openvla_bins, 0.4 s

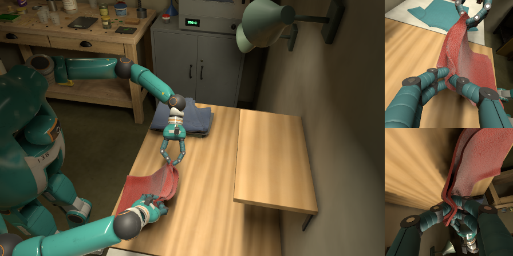R -118 253 964, 21 1 98, -91 -36 20, 0, tips 0 -5 142, 12 10 146, -12 9 145. L -78 133 1104, -7 99 -14, -99 -8 -11, 0, tips 0 8 143, 12 -7 145, -12 -6 145. Base. Camera 1783, 3 -75 -66

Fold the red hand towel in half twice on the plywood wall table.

137 130 127 123 129 128 0 128 128 128 128 128 128 128 128 128 137 130 127 132 130 126 0 128 128 128 128 128 128 128 128 128 128 128 128
